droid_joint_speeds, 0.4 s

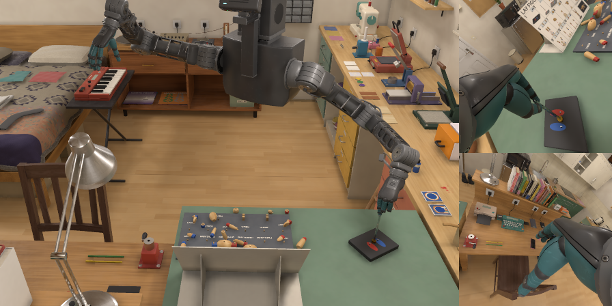R joints 108 78 -67 103 -93 95 -156, 477 -433 609, 0 0 -100, 100 0 0, 96, tips 15 -12 123, 21 106 124, 4 106 125, -13 107 122. L joints -43 38 57 99 80 -66 -43, 271 661 175, 2 0 -100, -100 8 -2, 0, tips 15 -39 124, 16 -57 126, 6 -44 69, -10 -40 61. Torso joints 757. Base. Camera 1622 820 1186, -73 -44 -52, -52 86 0

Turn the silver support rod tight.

[0.00, 0.00, 0.00, 0.00, 0.00, 0.00, 0.00, 0.00, 0.000, 0.000, 0.000, 0.000, 0.000, 0.000, 0.000, 0.000, 0.000, 0.000, 0.000, 0.000, 0.30, 0.67, -0.43, -0.85, 0.66, -0.98, -1.96, 1.00, 0.000, 0.000, 0.000, 0.000, 0.000, 0.000, 0.000, 0.000, -0.005, 0.000, -0.003, -0.002, 0.000, 0.000, 0.000, 0.000]
